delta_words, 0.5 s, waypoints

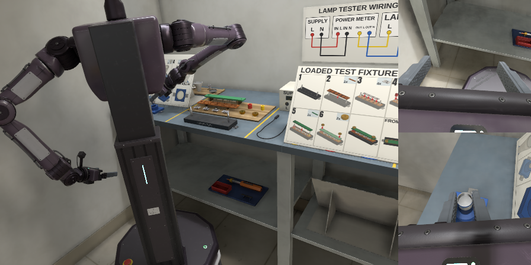R -316 472 1528, -78 58 24, 29 0 96, 24. L -535 696 1164, 40 47 78, 89 0 -46, 110. Base. Camera 1347, -5 42 91, 99 12 0

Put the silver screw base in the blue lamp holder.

R right 1 down 8 near 1 tipaway 0 close 12 L right 0 B500500500
